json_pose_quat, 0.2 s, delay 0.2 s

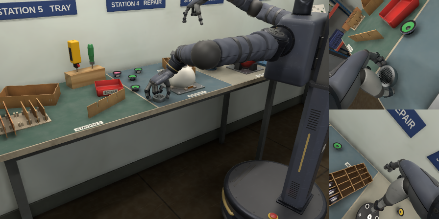R 611 -7 278, 0 0 -100, 100 0 0, 96, tips 15 -12 123, 23 106 124, 6 106 125, -10 40 69, -21 39 64. L 450 438 18, -1 0 -100, -60 -80 0, 66, tips 15 -6 125, 24 -87 125, 6 -88 126, -10 -40 66, -21 -39 60. Base. Camera -340 1268 522, 60 -66 -45, -74 -67 1
{"right": {"position": [0.611, -0.007, 0.278], "rotation": [0.000, -0.708, -0.707, 0.000], "gripper": 0.096, "thumb": [0.015, -0.012, 0.123], "index": [0.023, 0.106, 0.124], "middle": [0.006, 0.106, 0.125], "ring": [-0.010, 0.040, 0.069], "little": [-0.021, 0.039, 0.064]}, "left": {"position": [0.450, 0.438, 0.018], "rotation": [0.000, -0.949, 0.315, 0.003], "gripper": 0.066, "thumb": [0.015, -0.006, 0.125], "index": [0.024, -0.087, 0.125], "middle": [0.006, -0.088, 0.126], "ring": [-0.010, -0.040, 0.066], "little": [-0.021, -0.039, 0.060]}, "base": [0.000, 0.000, 0.000]}

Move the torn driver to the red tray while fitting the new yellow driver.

{"right": {"position": [0.612, -0.027, 0.267], "gripper": 0.075, "thumb": [0.015, 0.003, 0.124], "index": [0.024, 0.088, 0.126], "middle": [0.006, 0.091, 0.125], "ring": [-0.010, 0.040, 0.066], "little": [-0.021, 0.039, 0.060]}, "left": {"position": [0.450, 0.437, 0.040], "rotation": [0.000, -0.947, 0.321, 0.003], "gripper": 0.067, "index": [0.023, -0.087, 0.125], "ring": [-0.010, -0.041, 0.066]}}
